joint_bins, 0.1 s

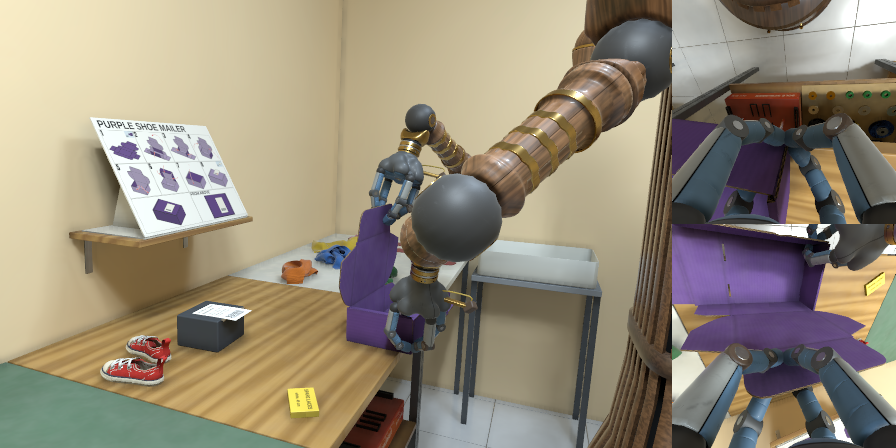R joints 50 56 -81 129 62 -95 26, 577 -66 286, 21 33 -92, 69 62 38, 7, tips 0 -13 177, 11 -1 178, -2 13 179, -12 1 179. L joints 61 62 -127 127 40 -68 30, 444 111 23, 13 -21 -97, -63 74 -25, 10, tips 0 12 168, 12 2 169, 4 -18 171, -15 6 169. Torso joints 401. Base. Camera 206 1184 471, 37 -91 -16, -92 -38 3

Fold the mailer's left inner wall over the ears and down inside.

126 129 130 124 132 127 128 11 128 126 128 129 128 128 128 130 128 127 128 128 128 128 128 128 128 128 128 0 128 128 128 128 128 128 128 128 128 128 128 128 128 128 128 128
